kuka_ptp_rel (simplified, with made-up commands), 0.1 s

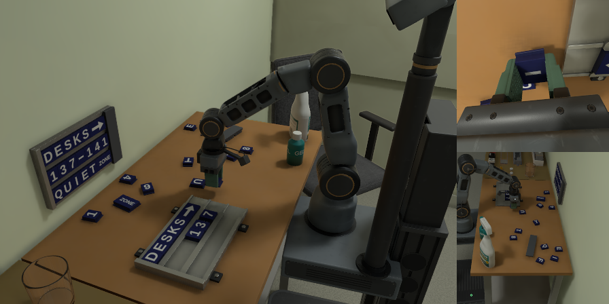R joints -9 5 119 0 55 10, 418 59 52, 0 0 -100, 1 100 0, 33. Torso joints 467. Base. Camera 111 970 690, 24 -84 -49, -96 -27 0

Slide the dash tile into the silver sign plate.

PTP_REL {A1 -3.49, A2 -0.26, A3 0.69, A4 -0.12, A5 -0.74, A6 4.63}
GRIP(24.0)
